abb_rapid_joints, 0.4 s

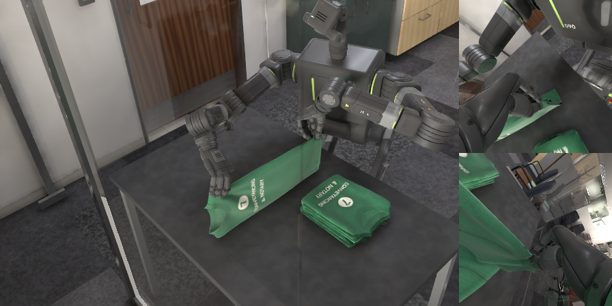R joints 93 10 -37 44 69 -79 -55, 726 -88 189, 30 0 -96, 29 95 9, 0, tips 14 36 125, 21 48 125, 6 51 126, -13 47 121, -28 49 109. L joints 110 36 -76 120 119 -75 -22, 330 37 188, 3 10 -99, 31 94 11, 0, tips 15 -36 125, 21 -50 126, 3 -51 126, -13 -47 122, -28 -49 110. Torso joints 176. Base. Camera 1547 562 1152, -64 -47 -62, -53 84 -9
T_ROB_R: MoveAbsJ [93.3,10.1,-36.8,44.3,68.5,-79.4,-55.2], vmax, fine, tool0;
T_ROB_R: g_MoveTo 0.0;
T_ROB_R: Set_thumb [13.7,36.3,125.2];
T_ROB_R: Set_index [21.3,48.5,125.1];
T_ROB_R: Set_middle [6.3,50.7,125.8];
T_ROB_R: Set_ring [-12.6,47.1,121.2];
T_ROB_R: Set_little [-27.8,48.7,109.5];
T_ROB_L: MoveAbsJ [110.1,36.4,-75.7,119.6,119.1,-74.6,-22.3], vmax, fine, tool0;
T_ROB_L: g_MoveTo 0.0;
T_ROB_L: Set_thumb [14.9,-35.7,125.2];
T_ROB_L: Set_index [21.2,-50.4,125.7];
T_ROB_L: Set_middle [3.0,-50.6,126.2];
T_ROB_L: Set_ring [-12.8,-47.4,121.8];
T_ROB_L: Set_little [-27.6,-49.2,109.6];
Set_torso [175.6];
Set_base [0.0,0.0,0.0];

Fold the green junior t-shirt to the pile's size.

T_ROB_R: MoveAbsJ [89.0,15.1,-34.1,51.1,71.8,-79.8,-55.9], vmax, fine, tool0;
T_ROB_R: g_MoveTo 0.5;
T_ROB_R: Set_thumb [19.1,72.7,107.8];
T_ROB_R: Set_index [18.7,29.4,115.9];
T_ROB_R: Set_middle [5.2,40.2,120.1];
T_ROB_R: Set_ring [-12.6,47.0,121.2];
T_ROB_R: Set_little [-27.6,49.2,109.5];
T_ROB_L: MoveAbsJ [112.2,30.1,-77.7,119.1,116.2,-74.5,-16.8], vmax, fine, tool0;
T_ROB_L: Set_thumb [19.1,-71.6,108.2];
T_ROB_L: Set_index [18.7,-29.6,115.7];
T_ROB_L: Set_middle [4.7,-40.0,120.6];
T_ROB_L: Set_ring [-12.7,-47.2,121.8];
T_ROB_L: Set_little [-27.5,-49.1,109.5];
